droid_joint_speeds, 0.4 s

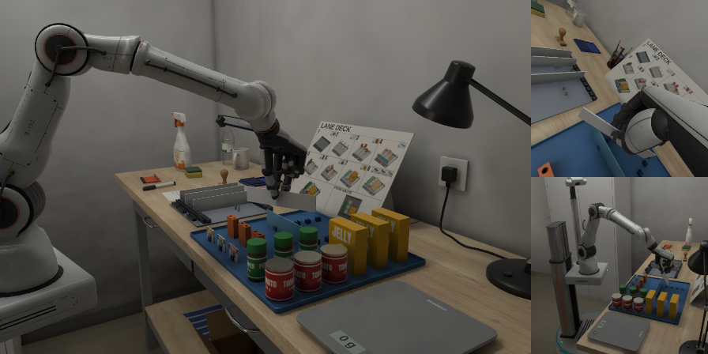R joints 32 19 92 23 55 -82, 653 -240 114, 1 1 -100, 97 24 2, 0, tips 22 56 176, 34 75 178, 8 75 178, -14 59 81, -31 59 73. Torso joints 475. Base. Camera -159 -1023 423, 68 70 -23, 71 -70 -2

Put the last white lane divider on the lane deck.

[-0.07, 0.07, -0.09, -0.01, 0.49, -0.73, 1.00, 0.000, 0.000, 0.000, 0.000, 0.000, 0.000, 0.000, 0.000, 0.000, -0.002, 0.003, -0.002, 0.000, 0.000, 0.000, 0.000, 0.000, 0.000, 0.000]
